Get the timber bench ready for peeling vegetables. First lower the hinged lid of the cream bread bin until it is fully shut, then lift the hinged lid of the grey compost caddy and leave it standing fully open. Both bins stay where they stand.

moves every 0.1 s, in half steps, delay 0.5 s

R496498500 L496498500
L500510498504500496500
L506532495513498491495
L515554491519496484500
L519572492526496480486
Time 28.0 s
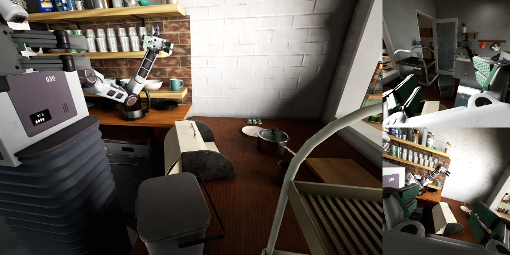C526 R438504331518507598598501482112e370583271 L459501476515509402406472483112e391577536

L523582490530496478500
L525582490530496476487
L525584492530496476500
L525582494530494476487
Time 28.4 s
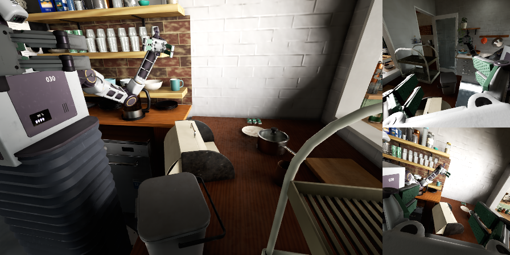C526 R437504331518507598598501482112e370583271 L460506475516515402405477480110e390577536

L525582494530494476500
L527580492532494479488
L529580492530494478500
L529580494530496476489
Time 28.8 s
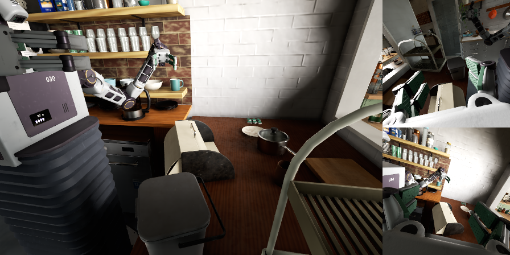C526 R438504331518507598598501482112e370583271 L466524473523531408403499475089e387581534

L529582494530496476500
L529580494530494476500
L531580493530494476500
L531580493530494476500
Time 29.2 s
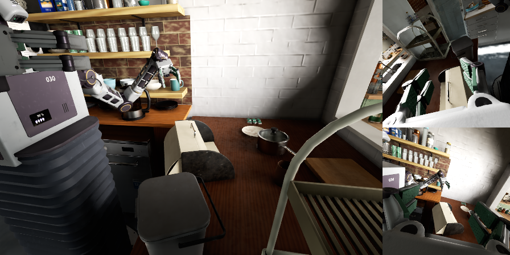C526 R437504331518507598598501482112e370583271 L473542472534546418406521473069e383585533

L531578493530494476500
L531580493530494476500
L527568492526494478500
L519552492519496484500
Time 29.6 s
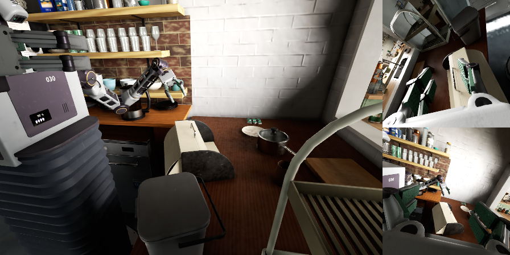C526 R438504331518507598598501482112e370583271 L480561471546556431413543477060e377589531

L510528495511498491500
L502510498504498496500
hold
hold
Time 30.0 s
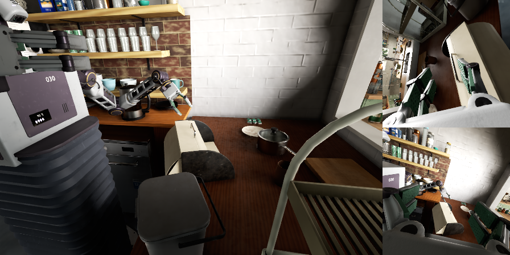C526 R437504331518507598598501482112e370583271 L488578469558560445422561485060e371591530

hold
hold
hold
L496496500
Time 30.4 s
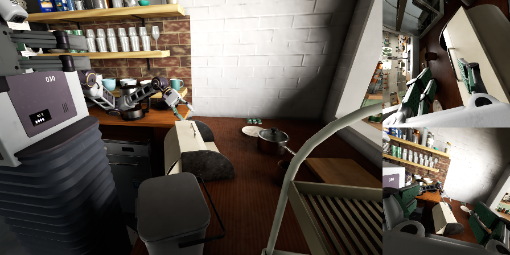C526 R438504331518507598598501482112e370583271 L490584468563561451427567489060e369592530

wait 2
L502496496
L526504476500502498500
L550512456
L550514460
L536512475500500500500
L537508491500500500500
L546502502500500502500
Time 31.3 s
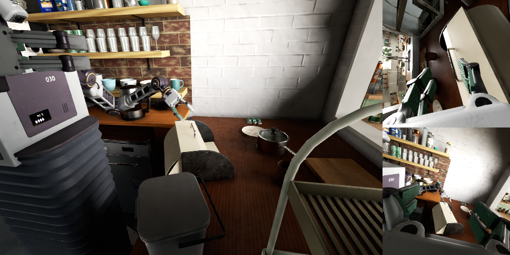C526 R437504331518507598598501482112e370583271 L490584468563560451426567489060e369591530

L564506507500500504500e562496483
L581514511500500504500e570500476
L589524512500498504500e571500470
L587532512500498504500e567502466
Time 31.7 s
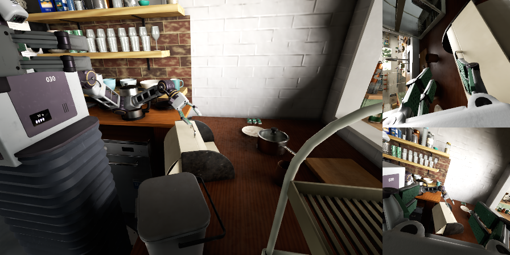C526 R438504331518507598598501482112e370583271 L500587460562561450426567489060e380590530

L581538511500500504500e562502461
L575546510500500504500e558502457
R494496499 L571554510499498506500e556502453
L565562510499498508500e556502453
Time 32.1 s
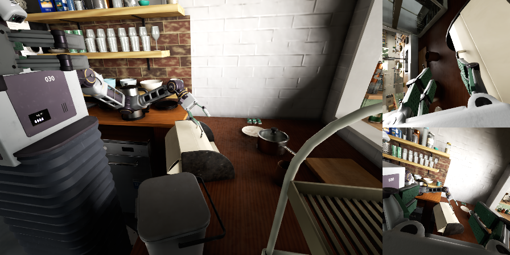C526 R437504331518507598598501482112e370583271 L513589461560562450424564490060e392588527

L559568509499498510500e554500450
L551570508499498512500
L542566506499498512500
L530560505499498510500
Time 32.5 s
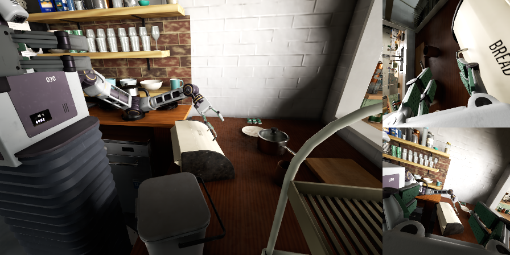C526 R438504331518507598598501482112e370583271 L532597464557565450421561490060e406588519

L520550504499498508500
L514542503499498506500
L510534503500498504500
L506526503500500504500
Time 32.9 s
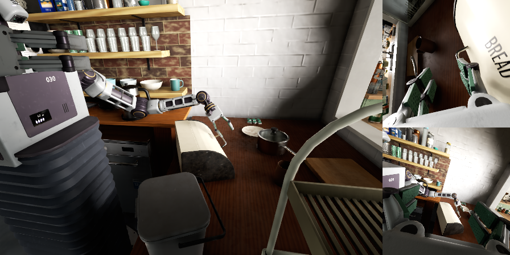C526 R438504331518507598598501482112e370583271 L547612466552569449417554489060e418588510

L502512500
hold
hold
hold
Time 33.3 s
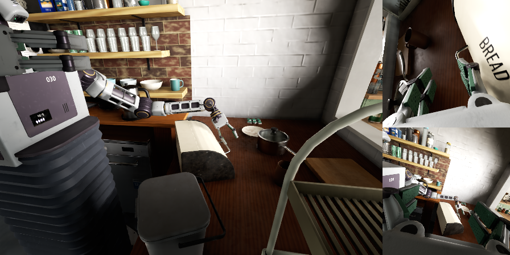C526 R438504331518507598598501482112e370583271 L553624467547572449413548488060e424586503

hold
hold
R500524498493500493500 L488474499
R502552496485500487490 L478448498
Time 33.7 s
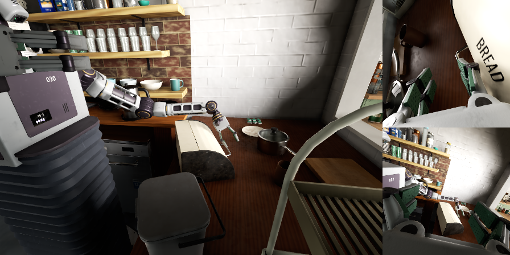C526 R438504331518507598598501482112e370583271 L554628467545573449412546488060e426585501

R503576494479498482500 L470420497e486498523
R503590492474498478476 L466406497500500500500e488494525
R507598491472498476500 L466404495500500496500e486492527
R509600489470498477477 L466412495501500494513e483494529
R509598487470500477500 L462416495501500492500e481496529
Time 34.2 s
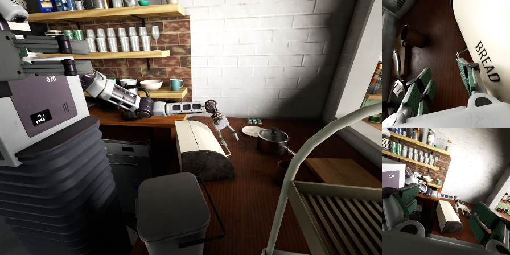C526 R438508330519510598598497482112e369583271 L553625466546573449412546488060e425586502

R509600487470500477476 L456416494501500490527e477496530
R507598489470498475500 L448414494501500490500e475494532
R507598489470498475477 L444416493501502490526e473492532
R507596487470500477500 L442422493501502490500e473492530
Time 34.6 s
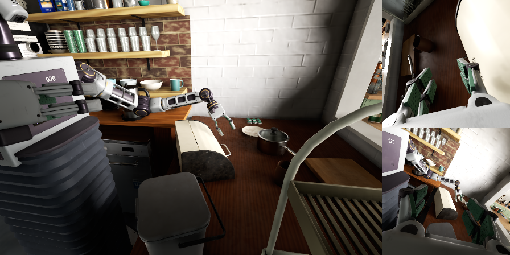C526 R440528329520524595596477485085e363589274 L546606466547572450413548488060e421585509

R509596487470500477489 L442426493499502490514e474492528
R509598489470500477500 L449442492499500492500e478494522
R511600491470498477500 L460458495500500496500e487496515
R510598495470498475500 L478478496
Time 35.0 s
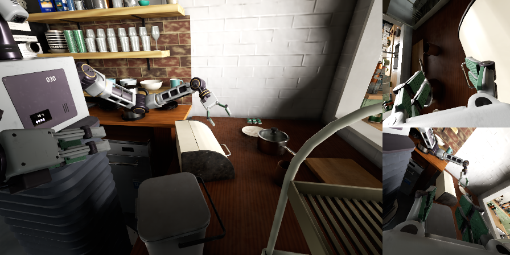C526 R442550326526539588590457493052e355595277 L536589464553569451417555488092e414584517

R510594499472500478500
R508576505477500482500
R505552506483500487500 L498496502
R502526504491500491500
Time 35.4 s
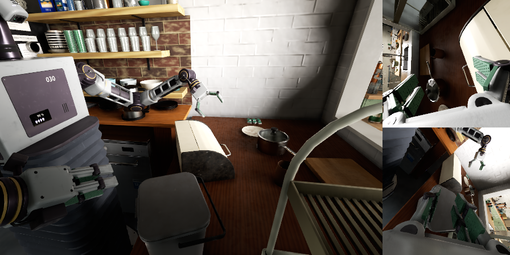C526 R445571324534552579581442503035e345599281 L524576463557566451421560488112e408583524

hold
hold
R498496500
hold
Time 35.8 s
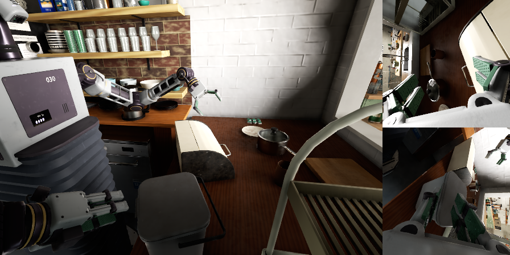C526 R448590324542559569571432516035e335603285 L523574462557566451421560488112e407582525

hold
R496496500
R496494500
hold
hold
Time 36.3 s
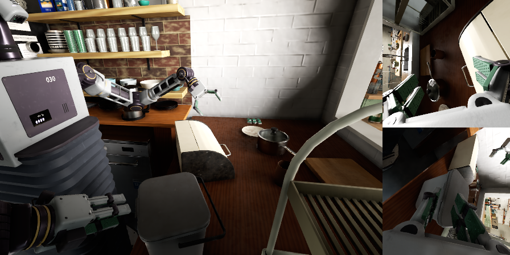C526 R448592324543560567569430517035e333603286 L523574462557566451421560489112e407582525

hold
R504516528500502500500e507510515
R512534553500502502500e508516523
R513536557
R514526545
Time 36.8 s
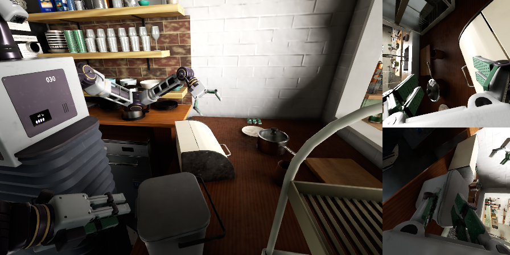C526 R448592324543560567570430517035e333603285 L523574463557566451421560489112e407582525

R517516534
R518508524
R513502513
R507496507
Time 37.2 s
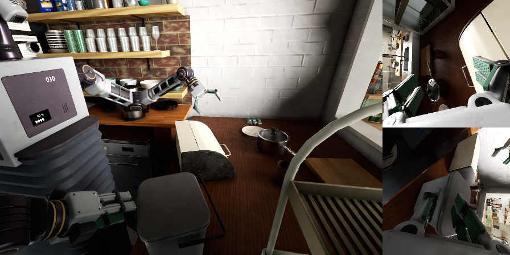C526 R450596331543560567570431517035e333605288 L523574462557566451421560489112e407582525

R502486502
R500476500
R502468500500502498500
R504460500498502496500e522500498
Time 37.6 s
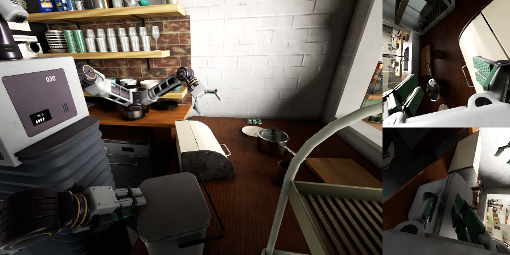C526 R454600338543560567570431517035e337606290 L523574463557566451421560488112e407582525

R508448503498502496500e532498497
R514436503498502496500e547492490
R528426506498502498500e567486486
R541420510498504498500e590480486
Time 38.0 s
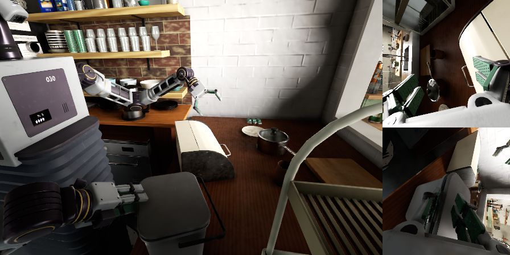C526 R455597339543560567570431517036e339606289 L523574463557566451421560488112e407582525

R553424513496504500500e602482501
R559432515496504502500e607480511
R565436518498504502500e603472511
R571442518496504502500e602464509
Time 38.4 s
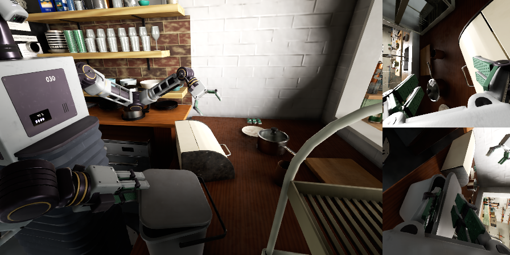C526 R458586340546560565569429517036e345605288 L523574463557566451421560488112e407582525

R577448519496504504500e601456515
R581456519496504504500e597452520
R581466519496504506500e586452523
R579476519496504506500e580454527
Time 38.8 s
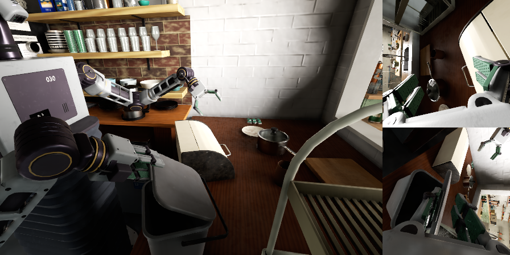C526 R470570343547562562570431517036e366601288 L523574462557566451421560489112e407582525

R577484519494504505500e572454530
R573494518493504507500e566456532
R565500516495504510500e558456531
R557508513495502512500e548460530
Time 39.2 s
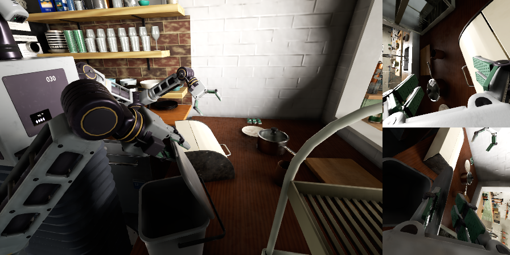C526 R487561347546566559573434517035e387592290 L523574463557566451421560488112e407582525

R545508508495502510500
R532508507497502508500
R516504503
hold
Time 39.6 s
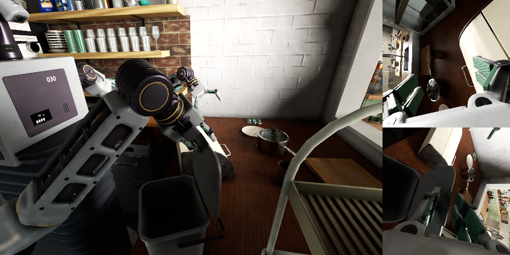C526 R504558352543572555578440519035e403581296 L523574463557566451421560488112e406582525

hold
hold
R496498498500500500500
R496496498500500500514
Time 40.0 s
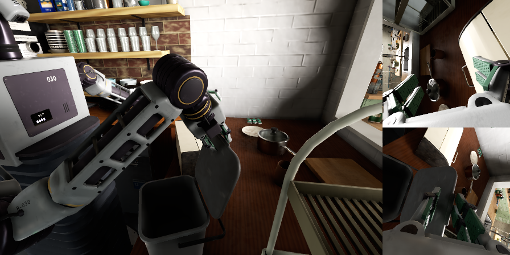C526 R514560354537577552582446520036e411574302 L523574463557566451421560488112e406582525

R492486497
R484472495500500500533
R473454492
R461444489500500498524
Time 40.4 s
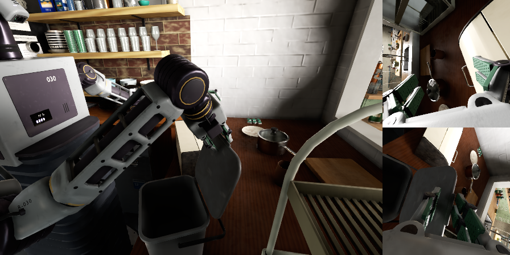C526 R514560354538576552582446519035e412573302 L523574463557566451421560488112e406582525

R453440486500500496500e497496490
R448446479503500494520
R440456473503500492500
R435462466503500490521e468508457
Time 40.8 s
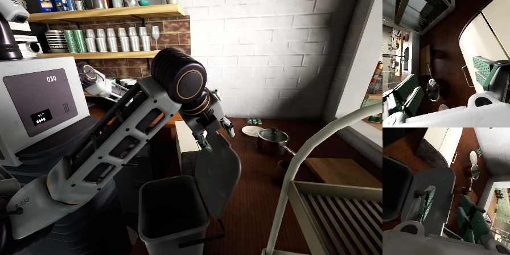C526 R512556354538577552582446520067e412573301 L523574463557566451421560488112e406582525

R429470462503500490500e460510452
R429476462503498492500e452506446
R441482467503498494500e454498448
R456488476501498494500
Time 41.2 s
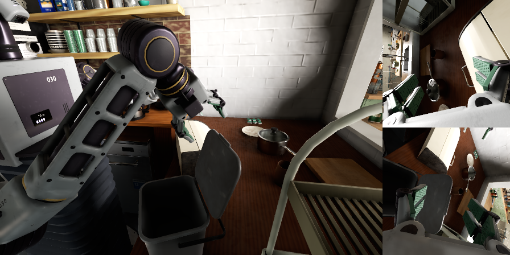C526 R502545350541575552580443519096e410572298 L523574463557566451421560488112e406582525

R477494488
hold
hold
hold
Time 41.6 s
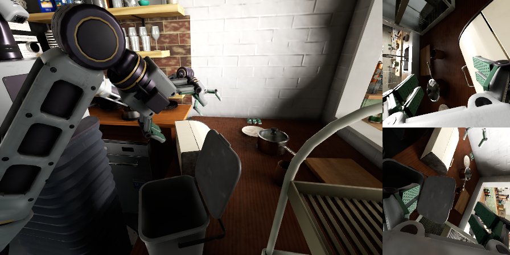C526 R488539343546571553576437518112e401574287 L523574463557566451421560489112e406582525

R496498498
R494498496
hold
hold
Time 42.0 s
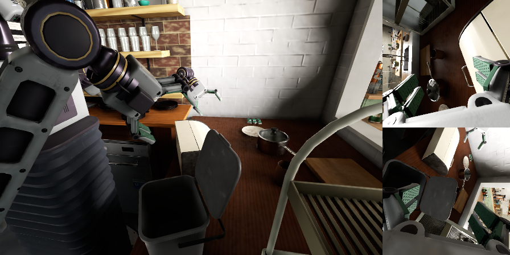C526 R484538341547570554574436518112e397574283 L523574463557566451421560488112e406582525

hold
hold
hold
hold
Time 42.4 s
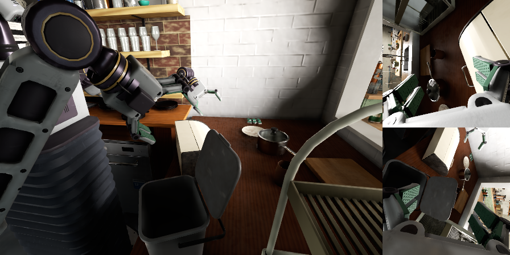C526 R484539340547570554574436518112e397574282 L523574463557566451421560488112e406582525

hold
hold
hold
hold
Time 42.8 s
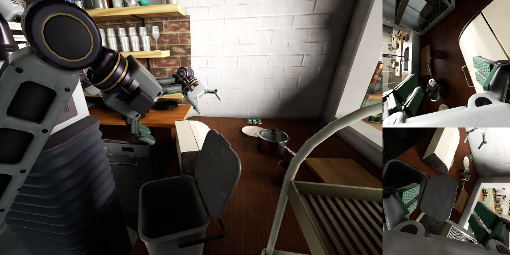C526 R484539340547570554575436518112e397574282 L523574463557566451421560489112e406582525

hold
hold
hold
hold
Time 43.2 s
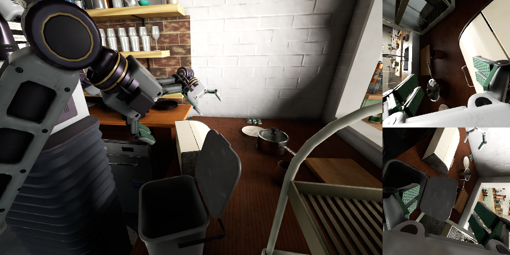C526 R484539340547570554575436518112e397574282 L523574463557566451421560488112e406582525

done
